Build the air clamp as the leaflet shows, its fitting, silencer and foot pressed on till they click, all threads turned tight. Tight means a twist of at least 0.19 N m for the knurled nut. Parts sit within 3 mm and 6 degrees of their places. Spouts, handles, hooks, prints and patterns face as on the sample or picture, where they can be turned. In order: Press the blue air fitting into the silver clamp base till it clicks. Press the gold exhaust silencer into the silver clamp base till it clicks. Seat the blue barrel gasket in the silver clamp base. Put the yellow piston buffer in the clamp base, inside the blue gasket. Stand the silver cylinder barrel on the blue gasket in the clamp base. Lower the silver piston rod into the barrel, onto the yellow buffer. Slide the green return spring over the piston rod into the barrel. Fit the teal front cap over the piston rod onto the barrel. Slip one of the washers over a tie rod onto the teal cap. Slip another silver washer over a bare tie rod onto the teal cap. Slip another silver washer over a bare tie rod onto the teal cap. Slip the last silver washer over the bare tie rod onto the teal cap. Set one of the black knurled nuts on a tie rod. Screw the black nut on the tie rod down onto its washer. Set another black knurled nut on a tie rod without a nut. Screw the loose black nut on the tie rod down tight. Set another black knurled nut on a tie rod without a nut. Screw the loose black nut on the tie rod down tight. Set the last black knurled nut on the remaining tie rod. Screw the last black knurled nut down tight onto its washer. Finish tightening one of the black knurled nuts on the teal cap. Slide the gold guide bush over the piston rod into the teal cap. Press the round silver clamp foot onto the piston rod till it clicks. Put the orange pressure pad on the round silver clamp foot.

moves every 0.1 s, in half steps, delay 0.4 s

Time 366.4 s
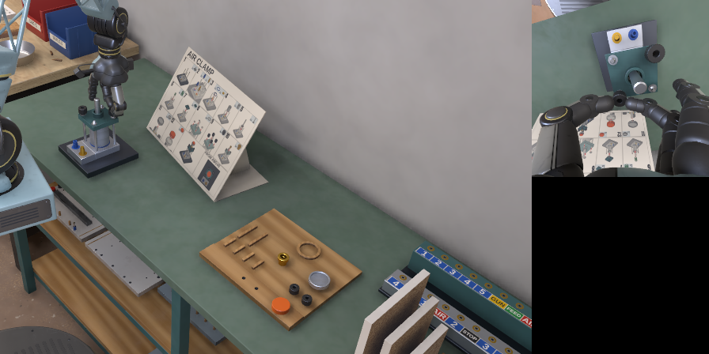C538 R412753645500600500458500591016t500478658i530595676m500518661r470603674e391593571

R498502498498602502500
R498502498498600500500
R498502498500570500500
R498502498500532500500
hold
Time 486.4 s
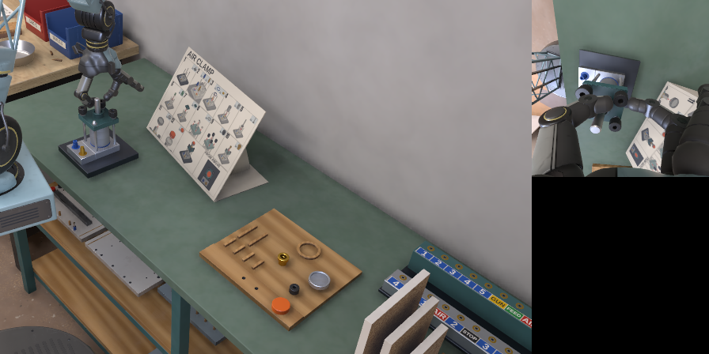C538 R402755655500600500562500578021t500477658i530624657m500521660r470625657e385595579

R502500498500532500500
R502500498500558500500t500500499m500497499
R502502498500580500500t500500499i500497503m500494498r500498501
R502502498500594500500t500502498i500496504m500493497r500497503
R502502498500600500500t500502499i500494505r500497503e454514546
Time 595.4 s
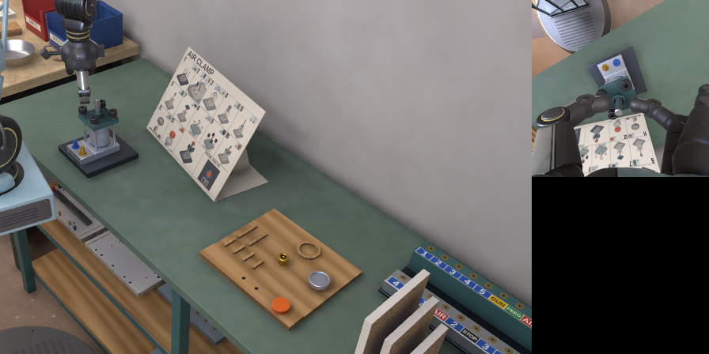C538 R392743643500600499465501594027t500473658i530624657m500524660r470623659e379588560

R502518498
R502508498
hold
hold
hold
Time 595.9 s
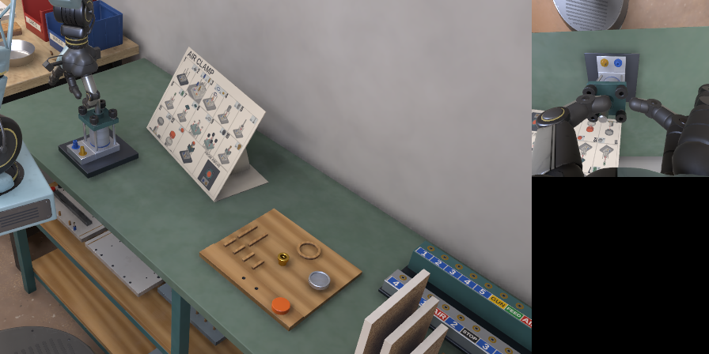C538 R391749645501600499434501575027t500473658i530624657m500524660r470623659e383590566

R504508499502494502500t500502500m500499500r500502498
R504514499502488502500t500502499i500499501m500496498r500501499
R505522497502482502500t500501500i500500499m500499500r500502498
R502522498502478502500t500502499i500499501m500496498r500502498
R500520498502480502500t500501501i500501499m500501501r500503497
R502512498500486500500
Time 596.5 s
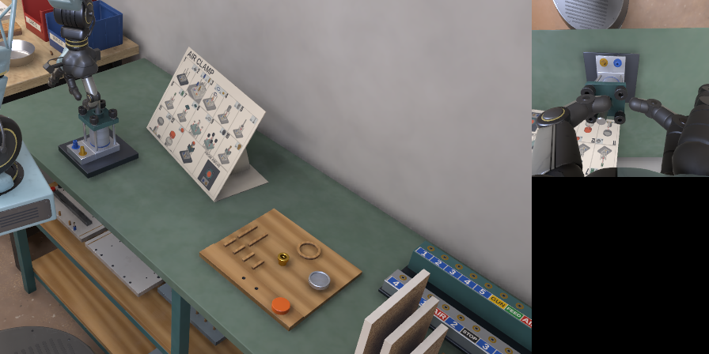C538 R391750645500600500432501574026t500474658i530624657m500524660r470623659e383591567

R502506498r500504496
R502502498
hold
hold
R503500496502502502500t500504500m500496500r500503497
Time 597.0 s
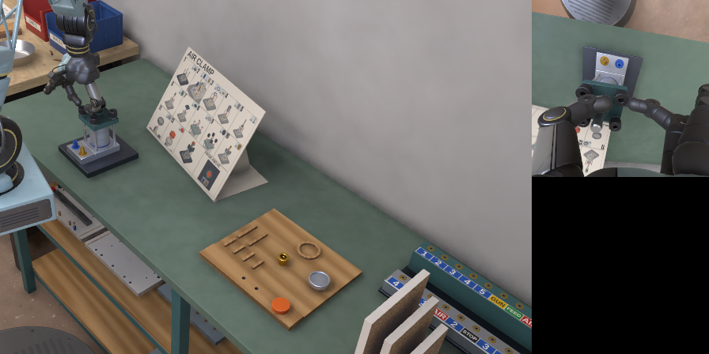C538 R391755645500600500422500562023t500476658i530624657m500522660r470622660e387592570

R502500498502504502500t500506500m500495500
R504502499500504500500m500495500
R502502498500506500500m500500499
R503502496500516500500t500502498i500499501m500493497r500503497
R503502496500530500500t500511492i500494505m500479488r500500499
R503502496500556500500t500519487i500493506m500468478r500497503
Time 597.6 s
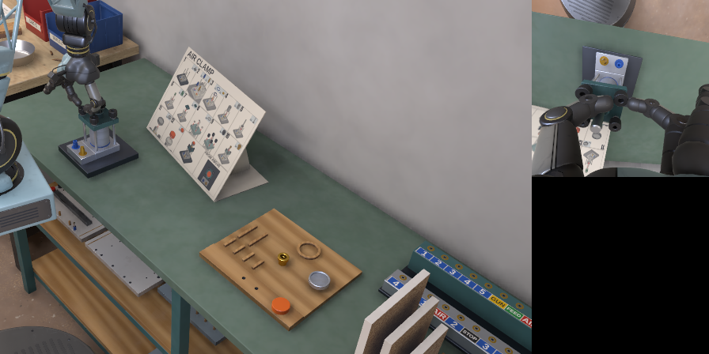C538 R391755645499600501423499563019t500478658i530625657m500520660r470621660e387592570

R503500496500582500500t500522485i500492506m500464475r500494505
R503500496500596500500i500492506r500494505
R502500498500596500500i500492506m500464474r500493505
R502502498500596500500t500523484i500492505m500464474r500494504
R502502498502596500500i500492505r500496503
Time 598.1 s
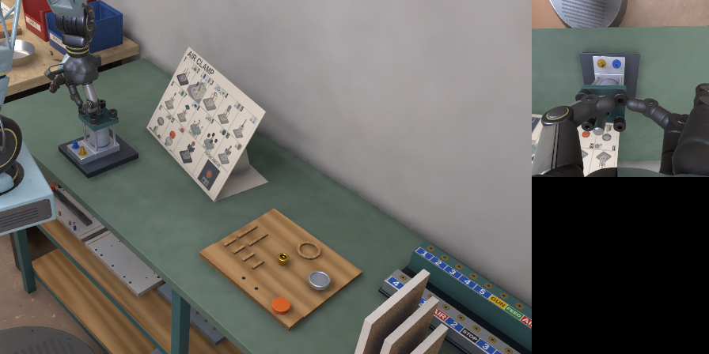C538 R391755645500600500439500579017t500479658i530620661m500520660r470618663e385592571

R502502498502598500500i500492505r500495503
R504502499500598500500i500492505
R504502499500598500500i500492505r500498501e461514543
R504502501500580500500i500493504r500497501
R504502501502544500500
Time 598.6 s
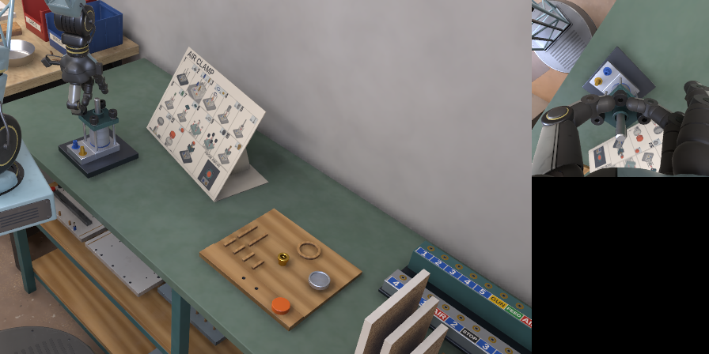C538 R391755645500600500519500598016t500479659i530608669m500519661r470609669e379592572

Rr500496502
Rr500494503
hold
R504502499500502500500
R504502499500514500500r500496501
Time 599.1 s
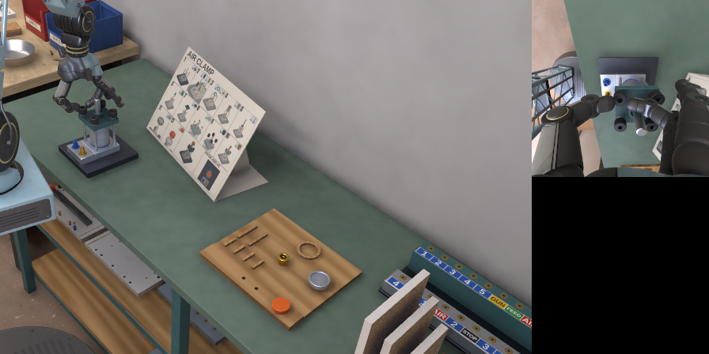C538 R390755645500600500578500563016t500479659i530598675m500519661r470603672e374592573

R504502499500524500500
R504502501500522500500
hold
hold
R504502501502500500500t500519487m500471481
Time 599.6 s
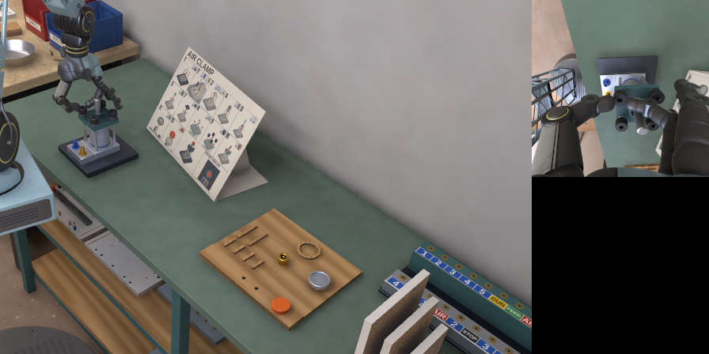C538 R390754645500600500580500559016t500479659i530597676m500518661r470597675e373592573

R504502501502498500500t500508496m500487494
R504502501500496500500t500499500m500499500
R504502501500492500500m500501500
R502502500500470500500t500499500
R502502498500446500500t500499500m500502500
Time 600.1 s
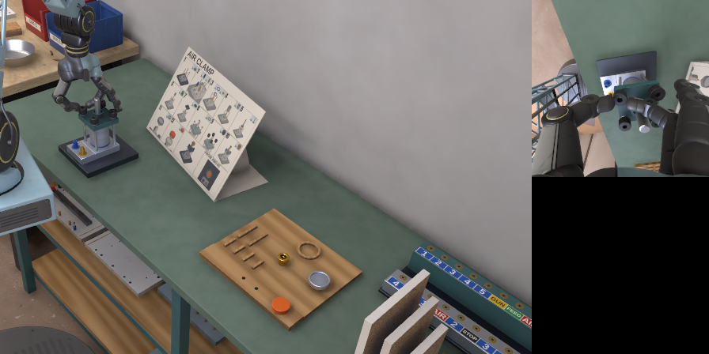C538 R391754645500600500585500552016t500479659i530597676m500518661r470595676e373592573

R505502497500424500500t500497500i500502499m500504500r500502499
R505502497500410500500i500508496m500503500r500508496
R502502498500404502500i500510494r500511495
R502502498500404502500t500499499i500515491r500515492
R504502499500404502500t500500499i500514491r500515491
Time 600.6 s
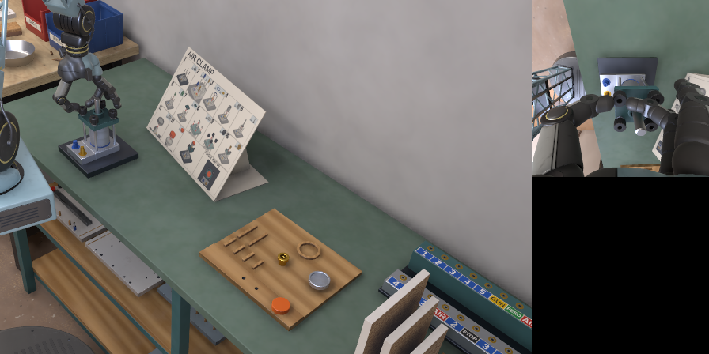C538 R390754645501600500573499568017t500478659i530597676m500519661r470595676e374592573

R505502497502404500500t500501499i500513490m500500499r500515490
R503500496502402500500r500513490
R503500496500402502500i500505496
R502500498500400502500i500506495r500505496
R504502499500422502500i500504496
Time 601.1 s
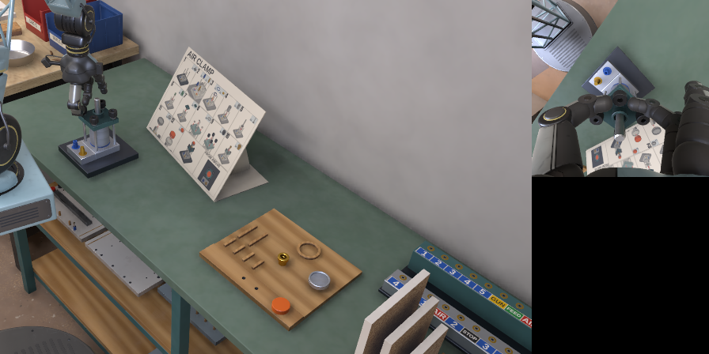C538 R391755645500600500499500600023t500476658i530614666m500522661r470610668e380592572

R502502498500458500500i500505496r500501499
Ri500505496
Ri500503497
Ri500505496r500501499
Rt500502500m500499500
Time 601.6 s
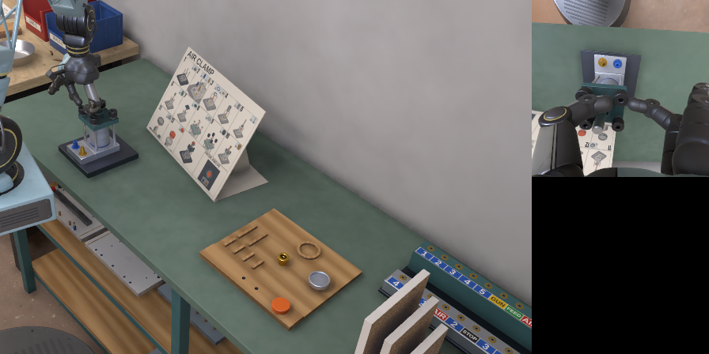C538 R391755645499600500426499567022t500476658i530619662m500522660r470624657e387592570

R503500496500502500500t500505500m500495500
R502500498500504500500
R502500498500506500500t500504500m500500501
R505502497502506502500t500499499m500499499
R505502497502506502500t500507495i500497503m500486492r500497503
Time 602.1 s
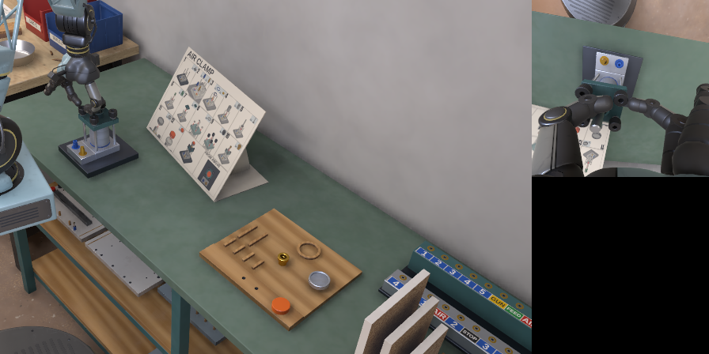C538 R391755645500600500422500563022t500476658i530623658m500522660r470624657e387592570

R502502498500510500500t500515490i500494505m500473483r500493506
R502502498500532500500t500522486i500493506m500464474
R502500498500552500500i500492506r500492506
R503502496500542502500t500523485i500492506m500464474r500492506
Ri500492506r500492506
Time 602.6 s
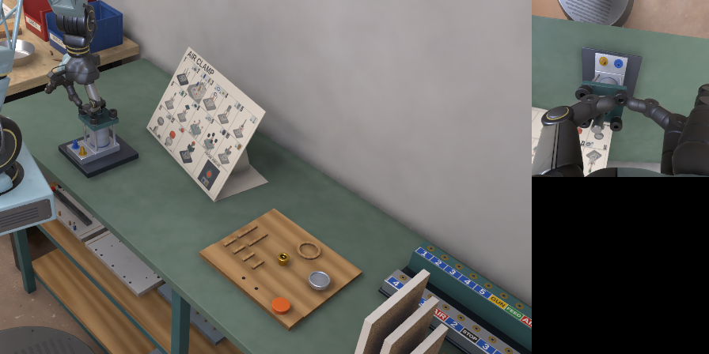C538 R391755645499600501425499566017t500480658i530624657m500520660r470624657e387592570

R505502497500504500500i500492505r500492505
Ri500492505r500492505
Ri500492505r500492505
Ri500492505r500492505
R504502499502510502500
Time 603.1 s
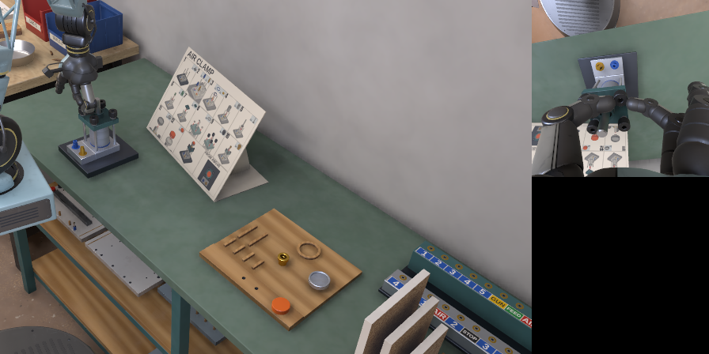C538 R391755645500600500445500583016t500480658i530613667m500519660r470612667e385592571

R502502498502524502500
R502502498500528500500
hold
hold
hold
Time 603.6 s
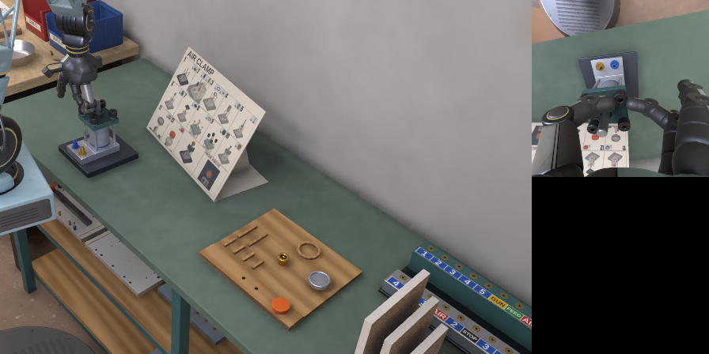C538 R391755645500600500446500584016t500480658i530601674m500519660r470601674e385592571

R505502497502538502500e480512537
R505502497502568502500
R502502498500556500500
R502502498500526500500
hold
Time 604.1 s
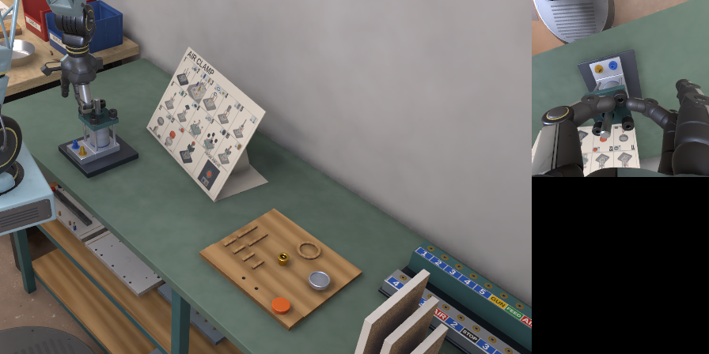C538 R391755645500600500456500590016t500480658i530600675m500519660r470600675e384592571

hold
R502502498500518500500
R502502498500530500500
R502502498500526500500
hold
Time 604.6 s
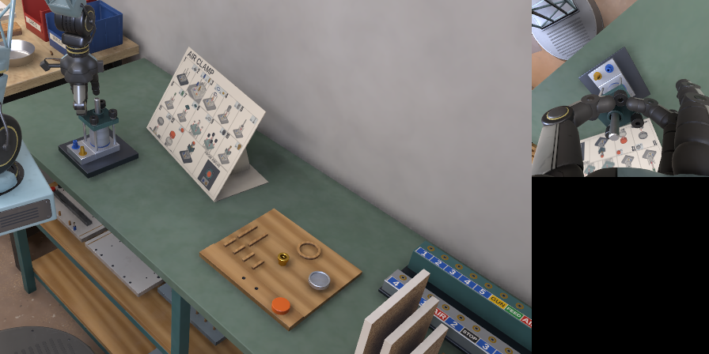C538 R391754645500600500486500599016t500480659i530600675m500519661r470600675e380592571

hold
Rt500518488m500471482
Rt500507496m500489495
R504504499t500499500m500500501
Rm500501500
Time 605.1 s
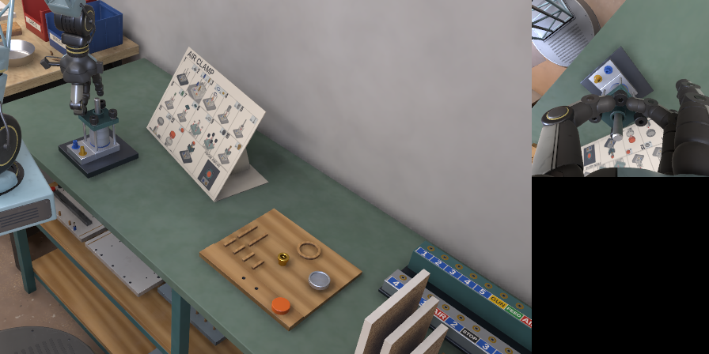C538 R391754645500600500499500600016t500480659i530600675m500519660r470600675e379592572

Rt500499500
Rt500498500m500502500
Rt500496500m500504500
Rt500493500i500508495m500505500r500508495
Rt500495500i500514491r500514491
Rt500498499i500519487m500502499r500519487
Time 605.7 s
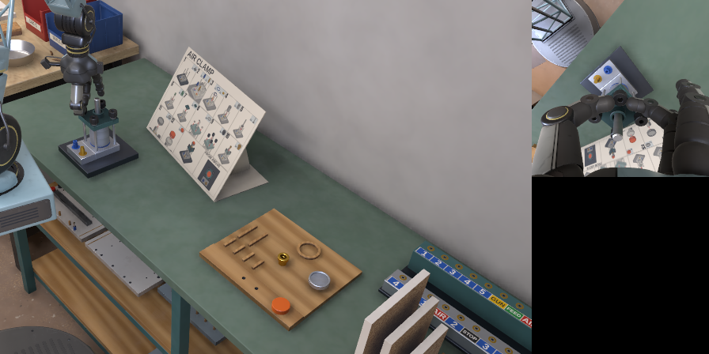C538 R391755645500600500500500600017t500479659i530600675m500519661r470600675e380592572

Ri500515490r500515489
Ri500511491r500511491
Ri500506494r500507494
Ri500504496
Ri500505496
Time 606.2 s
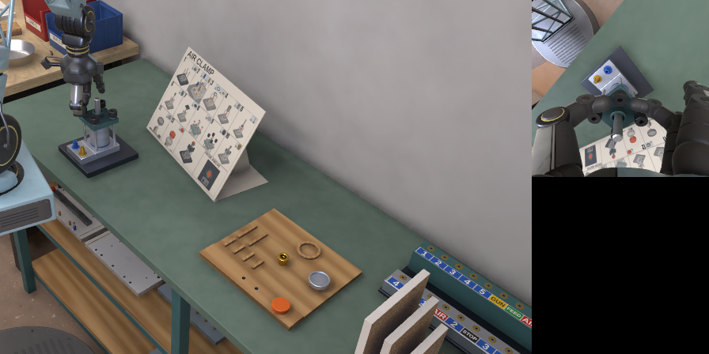C538 R391755645500600500500500600028t500473658i530612667m500524660r470612667e380592572

hold
Ri500505496r500501499
Ri500504496
R502492498t500499500i500502498m500501500
R502476498
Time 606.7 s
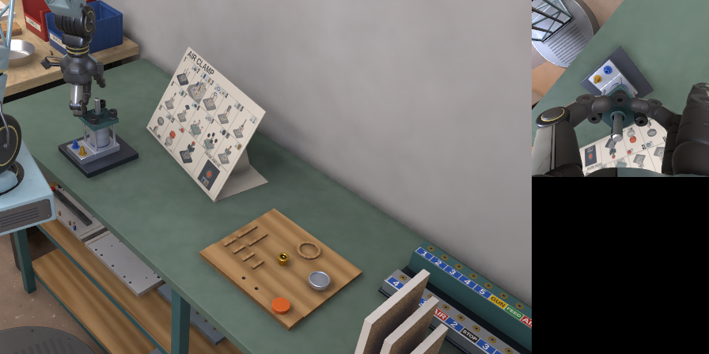C538 R391755645500600500500500600028t500473658i530620661m500524660r470624658e380592572

R507454493
R517432487
R536424475
R557430461
R574454446
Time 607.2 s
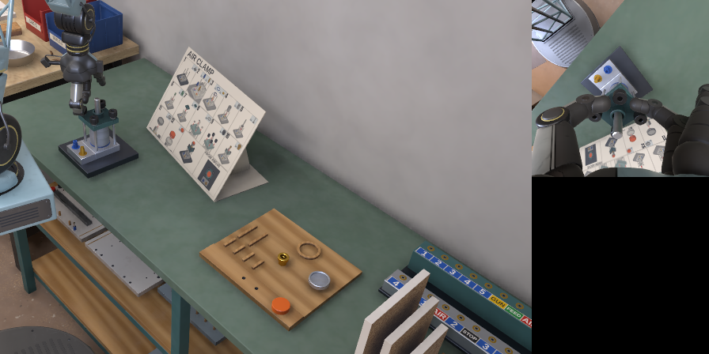C538 R391753645500600500500500600029t500473658i530624657m500525660r470624657e379591570

R588476439
R595498434
R597512434500502500500
R598522430
R598526430
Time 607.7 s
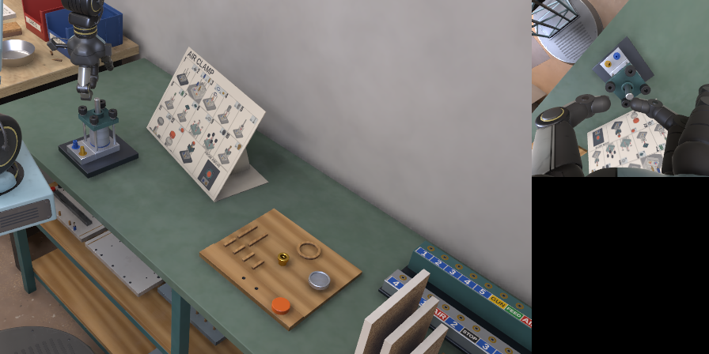C538 R400736638500600501500499600029t500473658i530625657m500525660r470625657e376586553

R598528430
R598530430
R596530430
R598530430
R598530430
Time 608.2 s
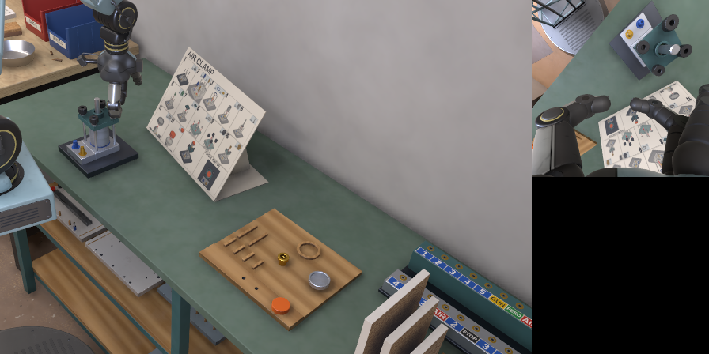C538 R424738621500600501501499600029t500473658i530625657m500525660r470625657e381586550

R598532430498502500500
R598530430
R598530432
R598530432
R596532430
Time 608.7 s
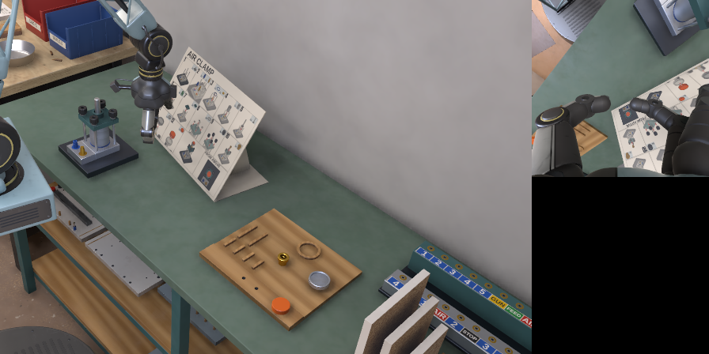C538 R448745604500600501501499600029t500473658i530625657m500525660r470625657e392588552

R596532430e549522520
R596530430
R596530432
R596530432500502498500
R598530430
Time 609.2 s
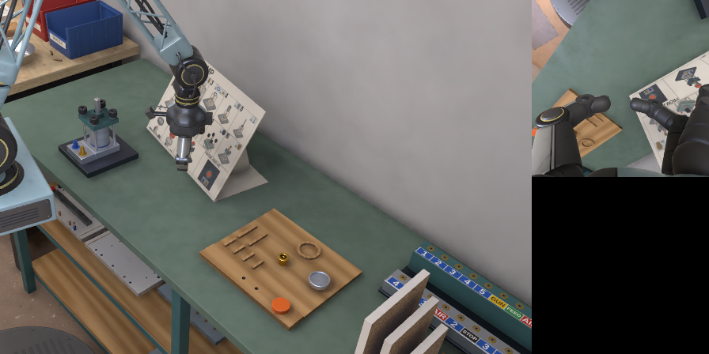C538 R472752587499600501501499600029t500473658i530625657m500525660r470625657e409594554

R598530430
R596532432
R595532434
R593532433
R591532435e542534507
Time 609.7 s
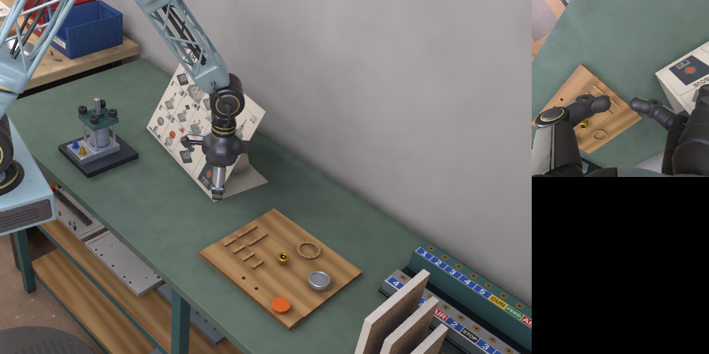C538 R497759569499600501502499600029t500473658i530625657m500525660r470625657e428602551

R586534438
R583534444
R576536448
R565540454
R546538465
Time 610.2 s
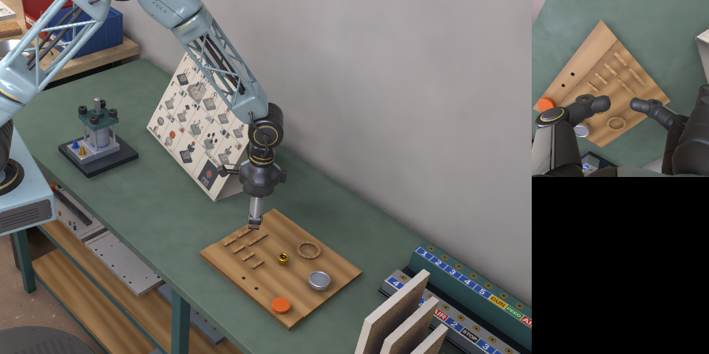C538 R520767552499600501502499600029t500473658i530625657m500525660r470625657e446614545

R527532479500502498500
R514522493
R505514497
hold
hold
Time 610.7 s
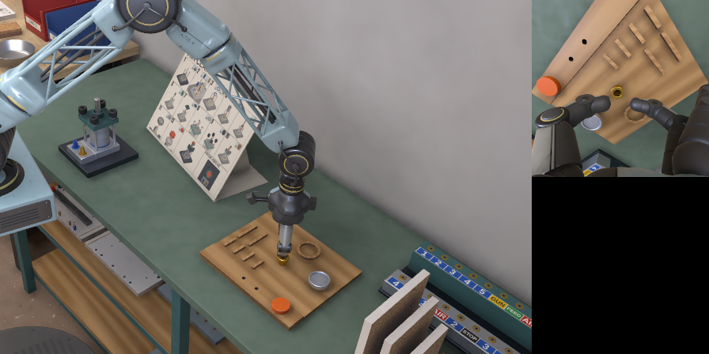C538 R537775540499600501502499600029t500473658i530625657m500525660r470625657e460626540

hold
hold
hold
R502504500
hold
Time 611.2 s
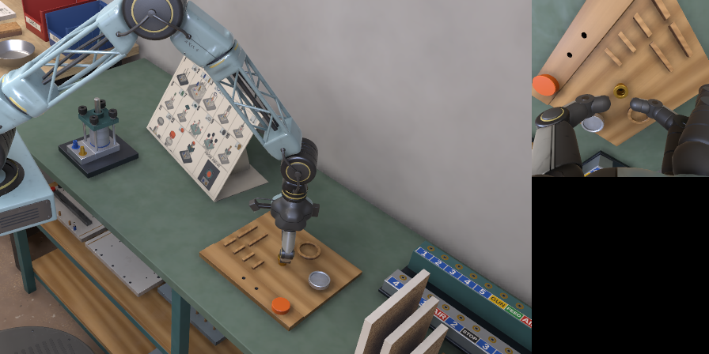C538 R539778539500600501503499600029t500473658i530625657m500525660r470625657e461628539

hold
R500504500
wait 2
R504512499498500502500
R504522499
R504534501
R504536501
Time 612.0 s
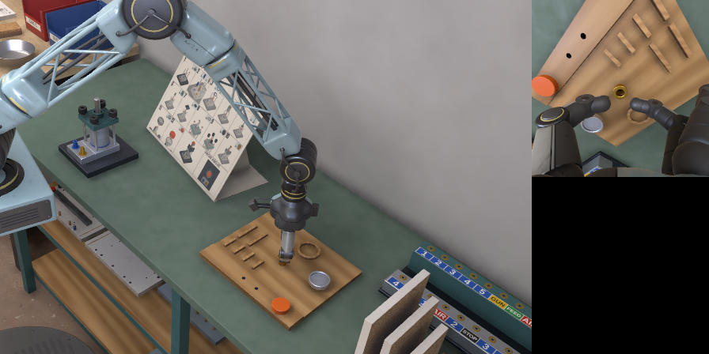C538 R538778540500600501503499600029t500473658i530625657m500525660r470625657e461628539

R504532499
R504522499
R502512500
hold
hold
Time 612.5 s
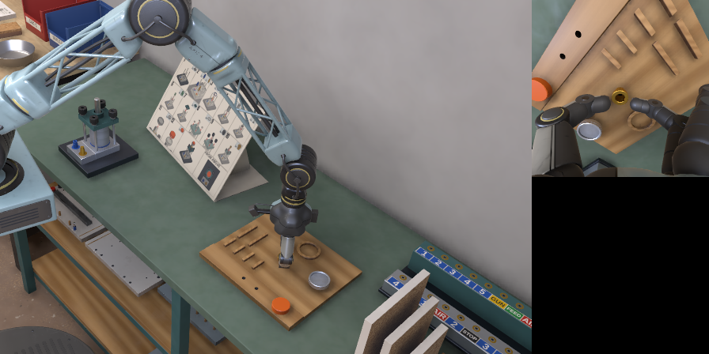C538 R539784540500600500503500600029t500473658i530625657m500525660r470625657e464631540

R502504498
hold
Rt500504500m500497500
R502504498t500505500m500495500
R502506498t500505500
Rt500504500m500495500
Rt500498500m500499500
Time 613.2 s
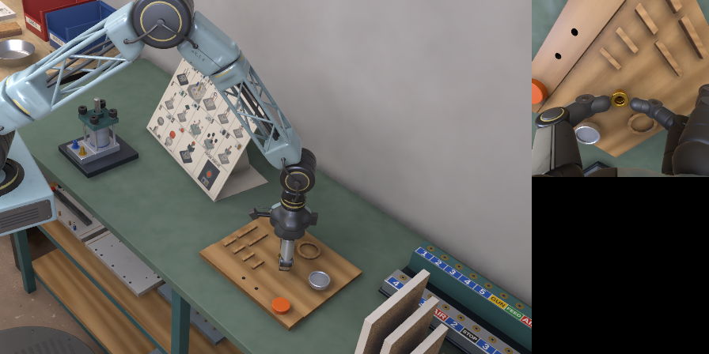C538 R539786540500600500503500600029t500473658i530625657m500525660r470625657e465633540

Rt500502498i500497502m500494497r500497503
Rt500507496i500493506m500487494r500494505
Rt500511494i500493506m500482491r500493506
Ri500492506r500492506
R502496498t500512494i500492506m500481491r500492506
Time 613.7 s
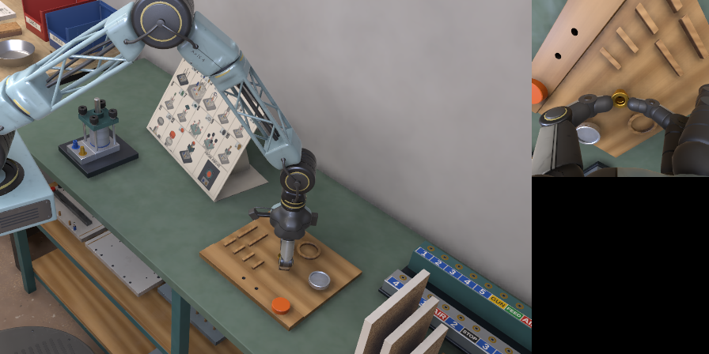C538 R539786540500600500503500600021t500476658i530625657m500521660r470625657e465633540

R502480498t500513494i500492506r500492506
R498456502i500492505r500492505
R491434506498502500500t500513493i500492505r500492505
R480420516498504500500i500492505m500481490r500492505
R466418528500506500500i500492505r500492505e421424547
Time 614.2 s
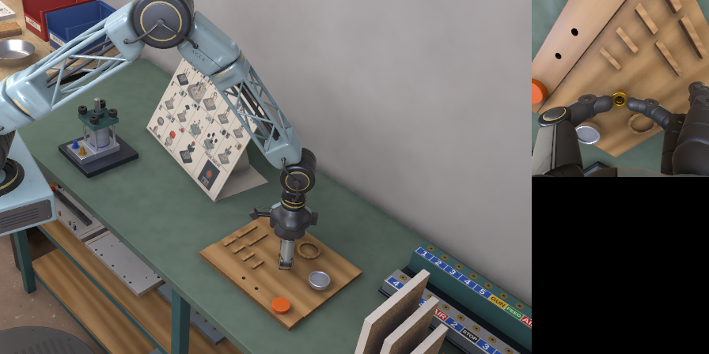C538 R539785540500600500503500600021t500476658i530613666m500520660r470614665e465633540

R453426537500508502500i500492504r500492504
R439438547500510502500i500495502r500493504
R430450553500512502500
R423458558500514502500i500497501r500496502
R418468561500514502500
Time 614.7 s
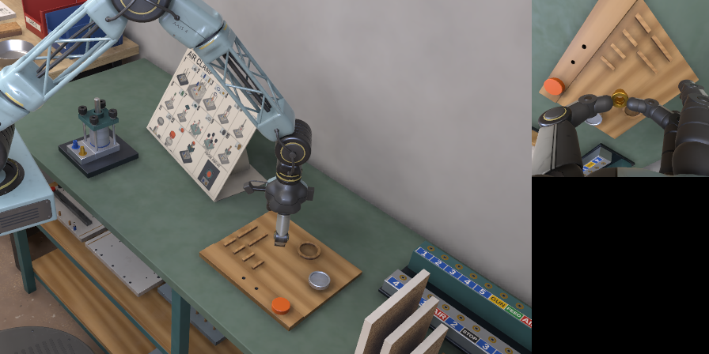C538 R533767544501600500506500600021t500476659i530602674m500520660r470602673e455621542

R415476564500514502500
R415480566502514502500
R413482568502514502500
R413484568500514502500
R413486568500514502500
